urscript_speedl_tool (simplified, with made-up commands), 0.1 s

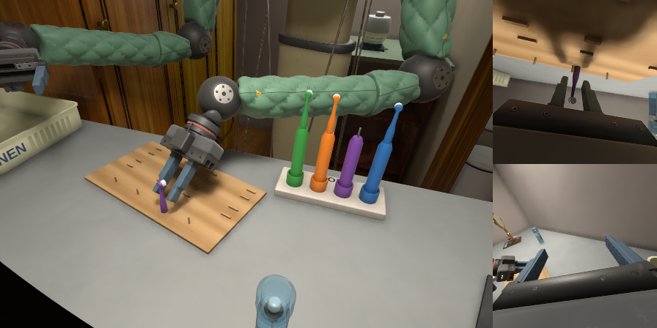R -416 203 486, 37 13 -92, -93 0 -37, 110. L -139 371 432, -45 64 -63, 81 0 -58, 27. Camera 419, 2 58 82, 100 -3 0

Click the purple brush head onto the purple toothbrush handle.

right: speedl(in_tool([0.000, 0.000, -0.001, 0.00, 0.00, 0.00]), a=5)
right: rq_move(0)
left: speedl(in_tool([-0.013, 0.001, 0.018, 0.00, 0.00, 0.00]), a=5)
left: rq_move(192)
